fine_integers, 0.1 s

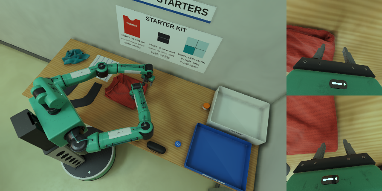R 608 -81 908, 0 2 -100, 45 -89 -2, 61. L 787 -2 906, 0 0 -100, 44 -90 0, 61. Base. Camera 192 -672 2303, 31 37 -88, 80 -60 3
60788,-8063,90789,-30374,-7244,-124,6079,78728,-195,90642,30595,7041,-86,6068,0,0,0

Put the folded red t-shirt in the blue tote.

60837,-7919,90787,-30392,-7241,-129,6079,78629,-49,90713,30592,7044,-85,6068,-6,9,4
